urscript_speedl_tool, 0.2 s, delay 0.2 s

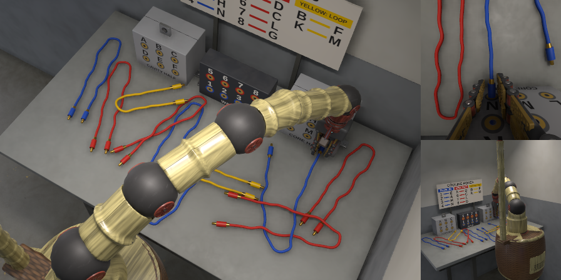R 385 1388 762, -1 100 0, -88 -1 47, 26. Base. Camera 1450, 2 87 50, 100 -2 0

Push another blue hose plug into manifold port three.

speedl(in_tool([0.052, 0.005, -0.188, 0.04, 0.00, 0.00]), a=5)
rq_move(204)
set_base([0.000, 0.000, 0.00])
